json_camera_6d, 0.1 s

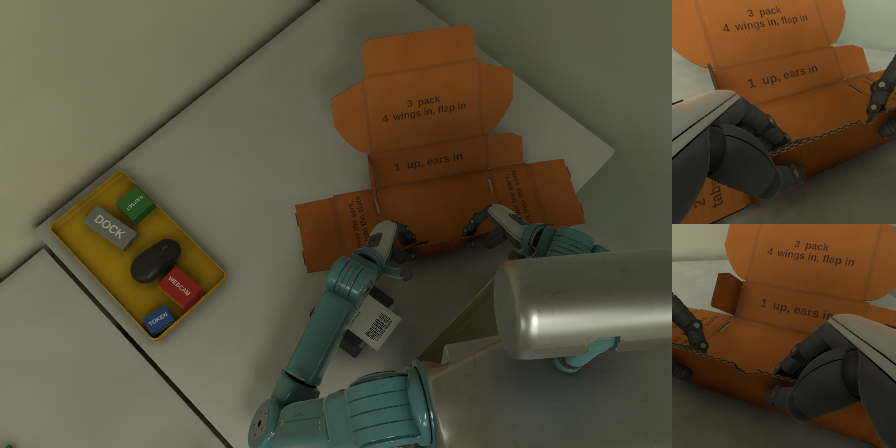R 260 30 1474, -60 41 69, -16 -90 40, 0, tips 16 40 124, 21 53 125, 4 55 125. L 148 51 1480, 62 27 74, 10 91 -41, 5, tips 16 -38 124, 21 -59 124, 4 -57 125. Base. Camera 2180, -1 -40 -92
{"right": {"position": [0.260, 0.030, 1.474], "rotation": [-0.786, -0.126, -0.606, -0.164, -0.902, 0.400], "gripper": 0.000, "thumb": [0.016, 0.040, 0.124], "index": [0.021, 0.053, 0.125], "middle": [0.004, 0.055, 0.125]}, "left": {"position": [0.148, 0.051, 1.480], "rotation": [0.778, -0.328, -0.536, 0.096, 0.905, -0.414], "gripper": 0.005, "thumb": [0.016, -0.038, 0.124], "index": [0.021, -0.059, 0.124], "middle": [0.004, -0.057, 0.125]}, "base": [0.000, 0.000, 0.000]}

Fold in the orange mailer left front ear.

{"right": {"position": [0.263, 0.020, 1.479], "rotation": [-0.786, -0.126, -0.606, -0.163, -0.902, 0.400], "gripper": 0.000, "thumb": [0.018, 0.053, 0.119], "index": [0.021, 0.045, 0.121], "middle": [0.004, 0.050, 0.122]}, "left": {"position": [0.150, 0.040, 1.485], "rotation": [0.778, -0.329, -0.536, 0.096, 0.905, -0.415], "gripper": 0.000, "thumb": [0.016, -0.050, 0.120], "index": [0.021, -0.055, 0.123], "middle": [0.005, -0.048, 0.121]}, "base": [0.000, 0.000, 0.000]}
